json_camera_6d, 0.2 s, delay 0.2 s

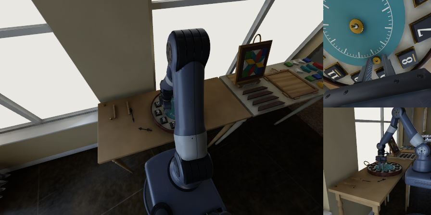R 29 14 829, -1 59 81, 11 81 -58, 27. Base. Camera 734, 0 -58 -81
{"arm": {"position": [0.029, 0.014, 0.829], "rotation": [0.994, -0.087, 0.073, 0.114, 0.806, -0.581], "gripper": 0.027}, "base": [0.000, 0.000, 0.000]}

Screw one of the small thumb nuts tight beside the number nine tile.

{"arm": {"position": [0.028, 0.014, 0.829], "rotation": [0.471, -0.711, 0.521, 0.882, 0.386, -0.271], "gripper": 0.027}, "base": [0.000, 0.000, 0.000]}
